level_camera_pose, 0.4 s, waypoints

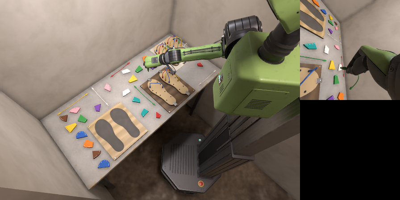R -3 908 749, -21 87 45, -97 -16 -15, 0, tips 14 39 125, 16 53 126, 6 44 67, -10 41 60. Base. Camera 1105, 1 87 49, 100 -1 0
R499727437479587545403484485000t500500500i500500500m500500500r500500500 B500500500

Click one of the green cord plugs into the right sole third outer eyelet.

R493724439479578559404495472000t501508497i502490497m500500499r500500499
